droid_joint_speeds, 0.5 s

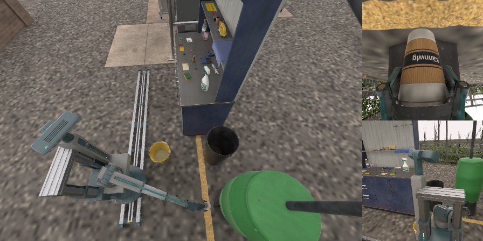R joints 23 57 240 240 45 -21 -59, 932 -303 169, 69 -1 -73, 1 100 0, 73. Torso joints 360. Base. Camera 685 -239 2069, 2 51 -86, 100 -7 -2

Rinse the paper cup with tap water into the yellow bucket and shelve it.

[0.01, 0.06, -0.119, -0.119, -0.16, -0.03, 0.19, 0.25, 0.000, 0.000, 0.000, 0.000]
